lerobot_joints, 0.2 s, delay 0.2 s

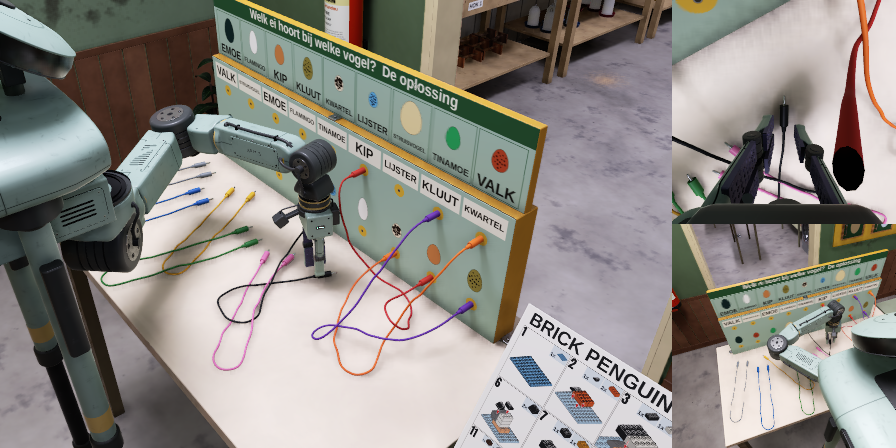R joints -46 94 81 123 -97 -95 -54, 612 -111 42, 1 -1 -100, -41 -91 0, 26. Torso joints 603. Base. Camera -58 -990 922, 52 63 -58, 77 -64 0
{"j1.pos": -45.9, "j2.pos": 93.5, "j3.pos": 81.2, "j4.pos": 123.2, "j5.pos": -97.3, "j6.pos": -94.8, "j7.pos": -53.9, "grip.pos": 22, "t1.pos": 603.3, "forward.pos": 0.0, "left.pos": 0.0, "turn_left.pos": 0.0}

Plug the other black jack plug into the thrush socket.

{"j1.pos": -46.0, "j2.pos": 92.5, "j3.pos": 82.6, "j4.pos": 123.6, "j5.pos": -95.7, "j6.pos": -94.2, "j7.pos": -53.5, "grip.pos": 22, "t1.pos": 603.3, "forward.pos": 0.0, "left.pos": 0.0, "turn_left.pos": 0.0}
